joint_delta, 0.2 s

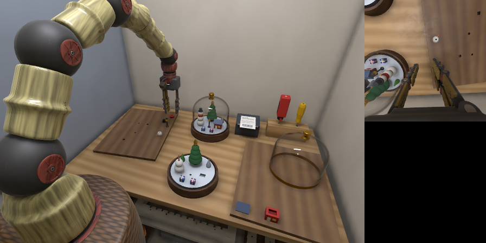R joints 5 36 26 67 0 52 0, 728 -56 141, -2 0 -100, 8 100 0, 40. Torso joints 285. Base. Camera -164 -379 668, 81 24 -54, 27 -96 -3

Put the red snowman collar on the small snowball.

R483583463412502535516500 B500500500
